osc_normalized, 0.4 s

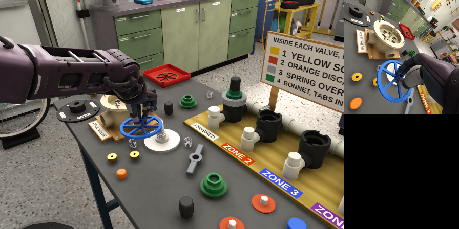R 348 -401 117, 0 -1 -100, 90 43 -1, 7, tips 13 30 104, 20 49 105, 5 50 105, -8 34 48, -18 34 44. Base. Camera -13 -812 471, 65 55 -53, 62 -78 -5

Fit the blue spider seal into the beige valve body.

[0.272, 0.455, 0.295, -0.009, 0.006, 0.166, 1.00, 0.000, -0.019, 0.007, 0.000, 0.000, 0.000, 0.002, 0.011, 0.006, 0.000, 0.000, 0.000, -0.004, 0.010, -0.012, 0.000, 0.000, 0.000]
